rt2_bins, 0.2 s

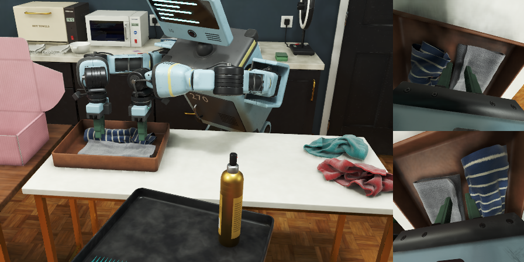R 597 -152 863, 6 4 -100, -86 -51 -7, 30. L 520 -11 863, 6 4 -100, 86 51 7, 28. Base. Camera 1420 889 1477, -73 -53 -43, -59 80 1

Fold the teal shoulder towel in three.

0 126 127 141 130 125 128 184 126 126 140 128 124 128 183 128 128 128
